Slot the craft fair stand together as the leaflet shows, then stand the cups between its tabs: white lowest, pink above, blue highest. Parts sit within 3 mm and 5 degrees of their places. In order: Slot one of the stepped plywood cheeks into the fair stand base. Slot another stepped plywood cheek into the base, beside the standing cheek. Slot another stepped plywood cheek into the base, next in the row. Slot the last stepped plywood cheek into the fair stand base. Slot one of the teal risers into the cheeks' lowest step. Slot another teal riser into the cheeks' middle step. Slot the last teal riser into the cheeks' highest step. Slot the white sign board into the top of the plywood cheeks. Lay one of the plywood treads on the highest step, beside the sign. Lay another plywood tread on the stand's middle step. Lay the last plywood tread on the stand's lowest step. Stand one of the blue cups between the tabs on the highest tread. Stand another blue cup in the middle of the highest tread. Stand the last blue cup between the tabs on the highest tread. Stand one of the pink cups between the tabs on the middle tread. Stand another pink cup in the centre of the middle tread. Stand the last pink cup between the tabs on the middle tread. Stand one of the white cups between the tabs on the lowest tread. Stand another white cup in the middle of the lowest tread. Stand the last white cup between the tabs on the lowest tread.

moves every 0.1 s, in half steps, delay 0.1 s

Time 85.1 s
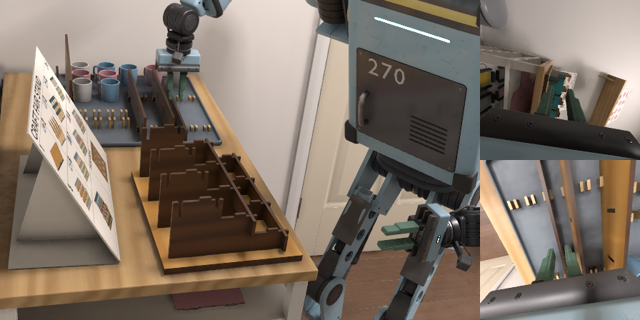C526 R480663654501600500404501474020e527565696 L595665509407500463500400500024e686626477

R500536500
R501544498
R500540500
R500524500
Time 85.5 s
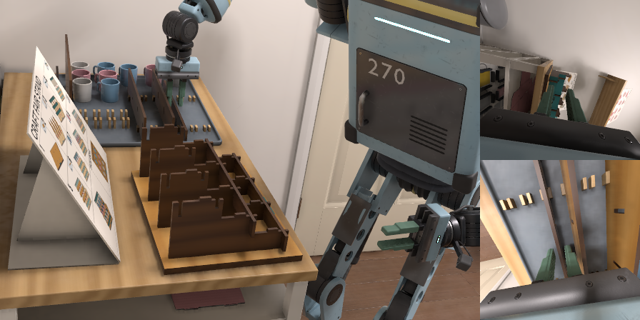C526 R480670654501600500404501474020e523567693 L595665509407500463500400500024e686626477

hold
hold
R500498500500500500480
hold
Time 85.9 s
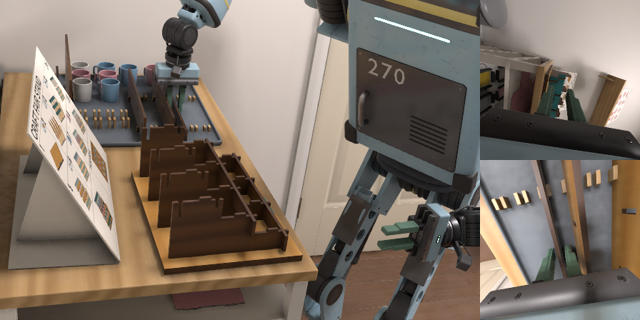C526 R480672654501600500403501474018e522567693 L595665509407500463500400500024e686626477

hold
hold
hold
hold
R500476500
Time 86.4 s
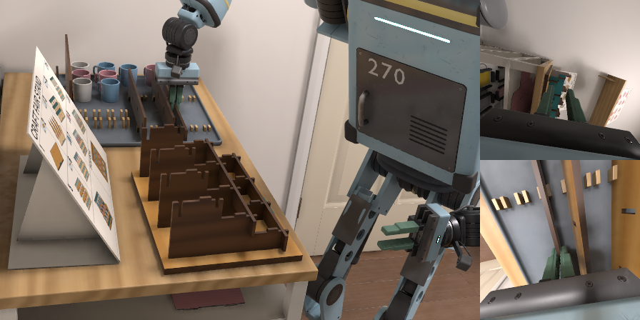C526 R480672654501600500403501474005e522567693 L595665509407500463500400500024e686626477

R501448498
R501418494
R502406483e534482517
R508418453
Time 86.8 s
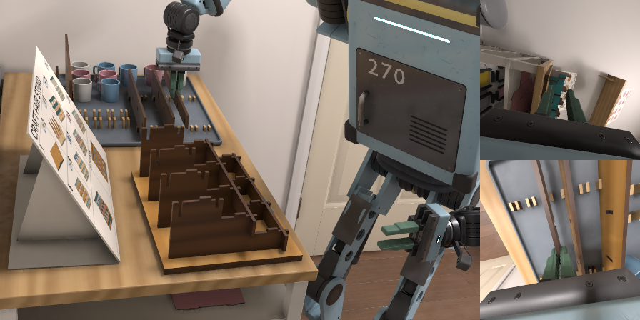C526 R480656652501600500404501474005e529563697 L595665509407500463500400500024e686626477

R513444420
R516466401
R516478392
R518482393500498500500
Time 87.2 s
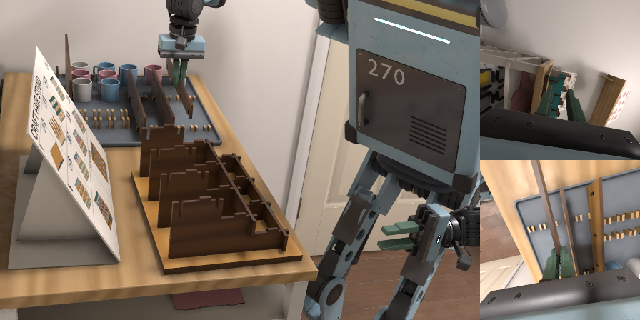C526 R483647632501600500404501473005e522566693 L595665509407500463500400500024e686626477

R520480394
R518480393
R519480391
R518482393498498499500
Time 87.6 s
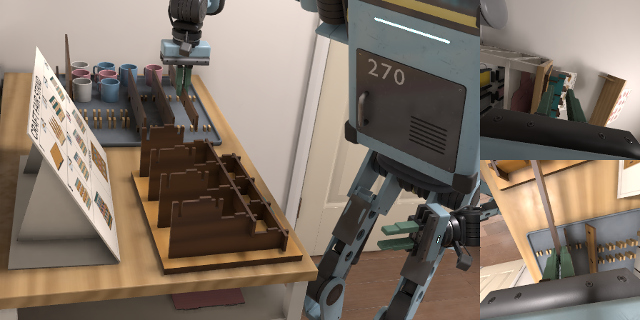C526 R487643610501600501404501473005e508575682 L595665509407500463500400500024e686626477

R519480391
R519480391500498500500e441540408
R518482393
R517480394500498500500
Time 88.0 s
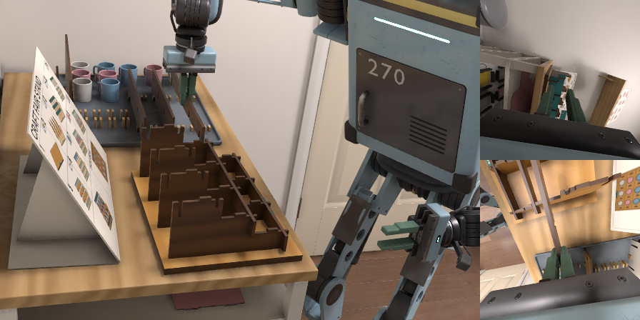C526 R491639586501600501404501471005e496584662 L595664509407500463500400500024e686626477

R519482395
R519480395
R520480394500498500500
R521480392
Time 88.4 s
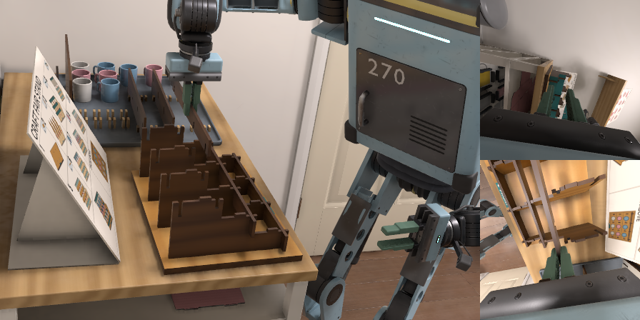C526 R495634563501600501405501470005e489589638 L595665509407500463500400500024e686626477

R520480394
R519480395499498502500e500494393
R518484397
R515502416
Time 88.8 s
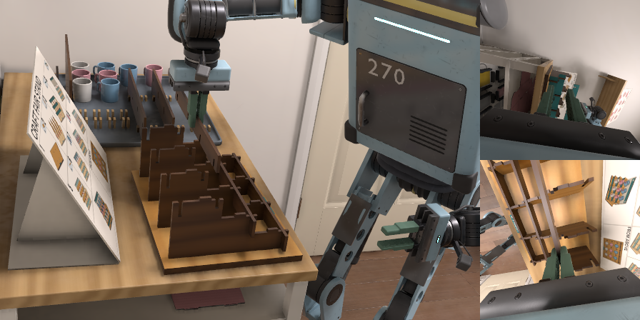C526 R499630540500600502405501469005e489589614 L595665509407500463500400500024e686626477

R512522436
R504538464
R501542489
R500528500
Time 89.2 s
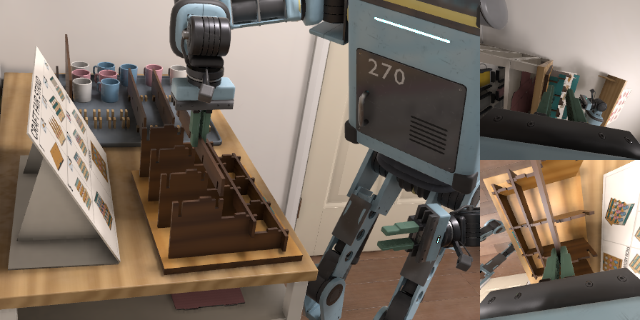C526 R500637531500600501405501469005e491592606 L595665509407500463500400500024e686626477

hold
R500500500
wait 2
R499502502
R500506500
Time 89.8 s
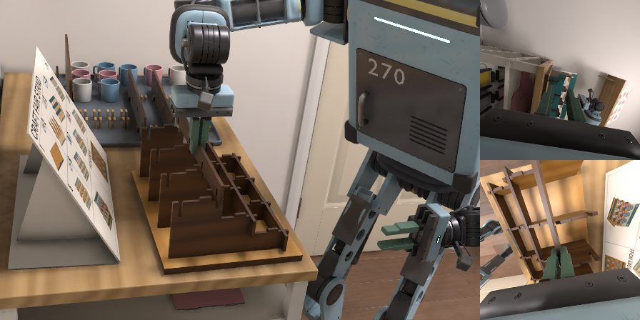C526 R500638531500600501405501469005e491593606 L595665509407500463500400500024e686626477

R500508500
R502510501
R500512500
R500512500
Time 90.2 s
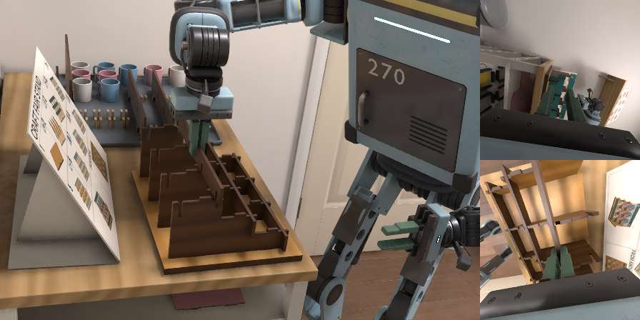C526 R500640531500600501405501469005e491594606 L595665509407500463500400500024e686626477

R500510500
R500510500
R500512500
R500512500
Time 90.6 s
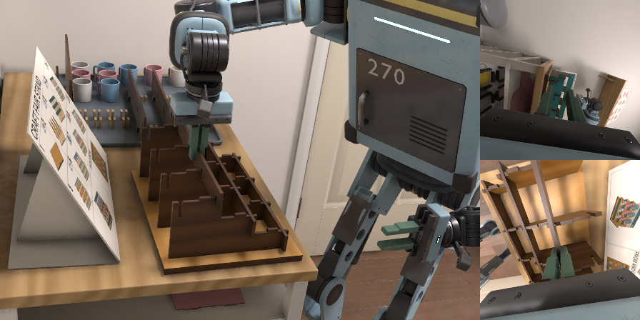C526 R500643531500600501405501469005e491595606 L595665509407500463500400500024e686626477

R500512500
R500512500
R500512500
R500510500
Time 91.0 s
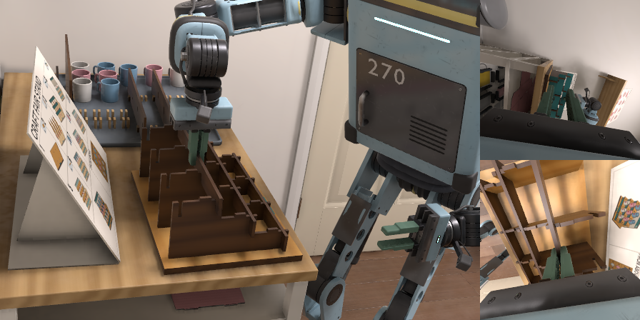C526 R500645531500600501405501469005e492596607 L595665509407500463500400500024e686626477

R500510500
R500510500
R500512500
R500510500
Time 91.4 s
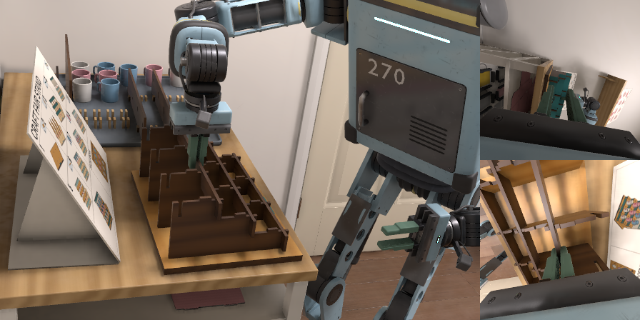C526 R500648531500600501405501469005e492598607 L595665509407500463500400500024e686626477

R502508501
hold
hold
R500500500500500500500
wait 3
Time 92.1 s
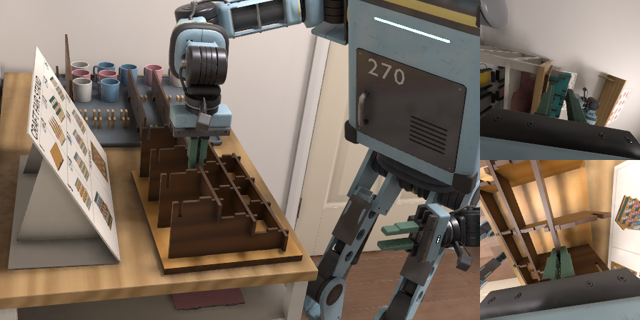C526 R500648531500600501405500469005e492598607 L595665509407500463500400500024e686626477

R500500500500500500515
hold
hold
hold
R500496500
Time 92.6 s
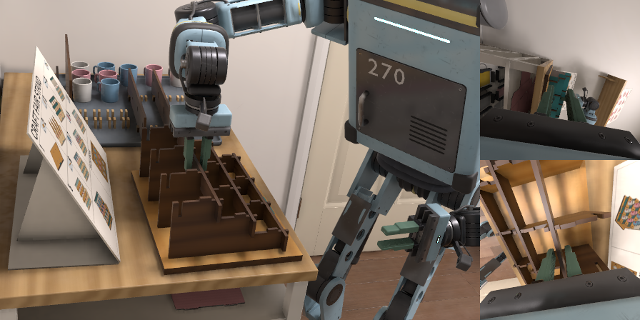C526 R500648531500600501405500469020e492598607 L595665509407500463500400500024e686626477

R500478500
R496456507503500499500
R483444530
R467448553500502500500
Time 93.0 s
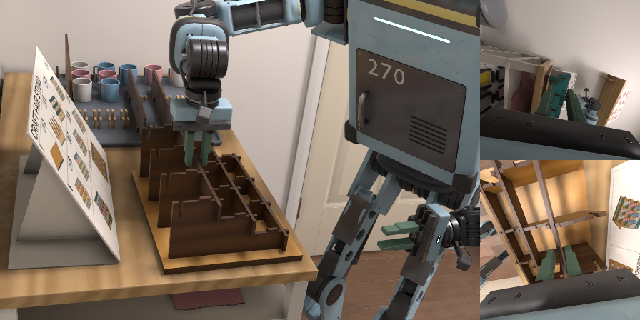C526 R500642532500600502405501469020e491594609 L595665509407500463500400500024e686626477

R454466573
R448486586500502500500
R444494590500502500500
R445494589500504500500
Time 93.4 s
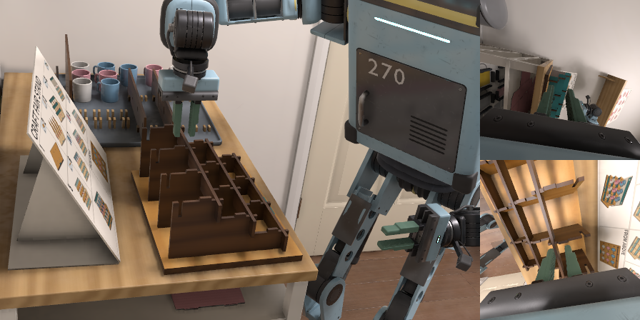C526 R490636549500600501405500470020e488591627 L595665509407500463500400500024e686626477

R444494590e503478589
R446494589501502498500
R445494591501504498500
R446496589500504500500
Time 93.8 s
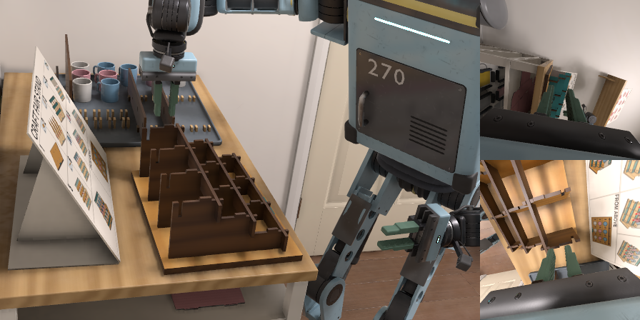C526 R478635568501600501404501473020e490587645 L595665509407500463500400500024e686626477

R445494589
R445494589500502500500
R446494589500504500500
R445494591
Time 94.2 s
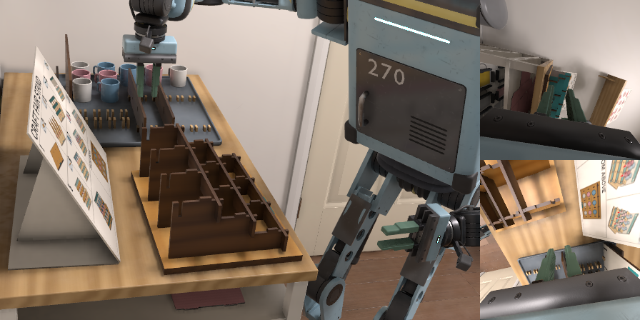C526 R466633588501600500403501475020e495584660 L595665509407500463500400500024e686626477

R444494590502504501500
R444494590
R446494589500502500500
R445494591500504500500
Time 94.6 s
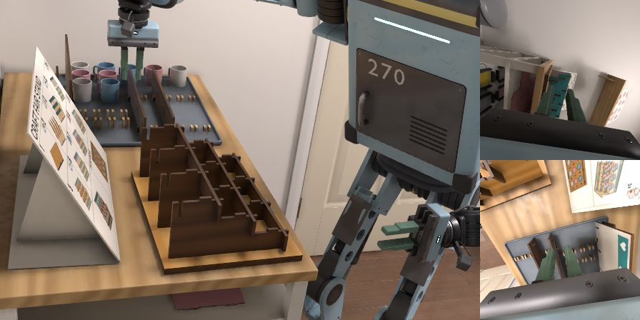C526 R454632607501600500403501477020e500580670 L595665509407500463500400500024e686626477

R445494591
R446494589500502500500
R446494589500504500500
R446496589
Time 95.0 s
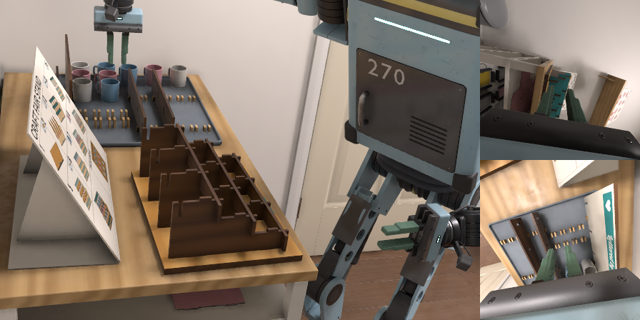C526 R442631627501600500402501479020e502578674 L595665509407500463500400500024e686626477

R446496589502502501500
R449496584502504501500
R461504565
R475512541
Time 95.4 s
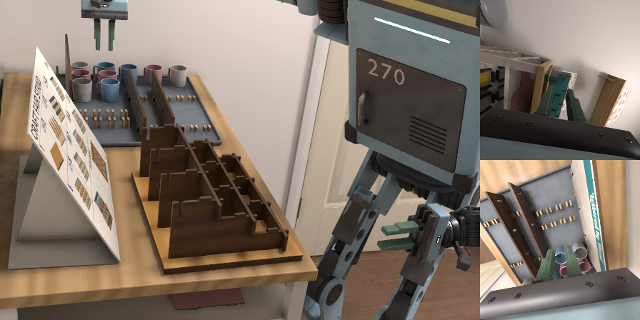C526 R431630646501600500402501482020e501579673 L595665509407500463500400500024e686626477

R489508517
hold
R500500500
hold
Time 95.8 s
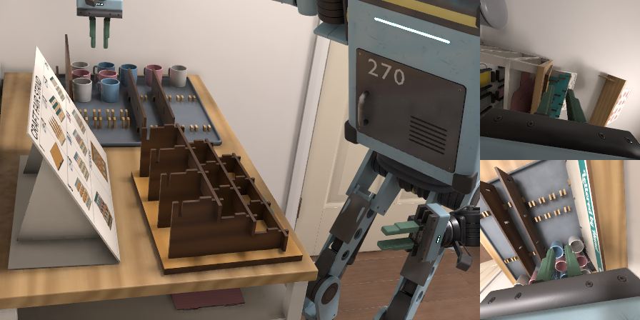C526 R429631649501600500402501482020e501579672 L595665509407500463500400500024e686626477

B500499501
B503494506
B508486514
B513479522
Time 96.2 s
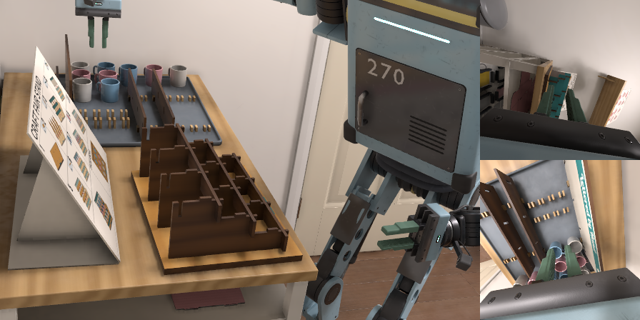C526 R425630646500600500402500480020e497579671 L594665510408499461501400500024e685626479

B514477524
B512479521
B508487514
hold
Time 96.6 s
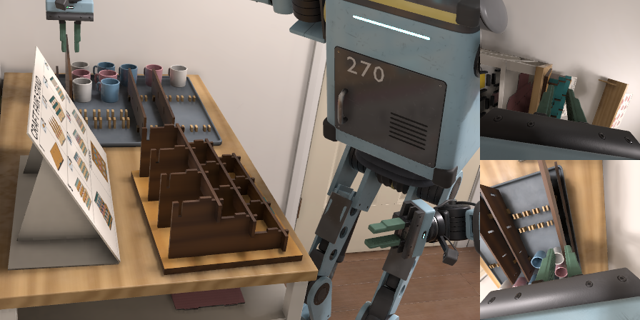C526 R411632636501600500403501474020e482579664 L588665510410500455500400500024e682626485

hold
hold
hold
hold
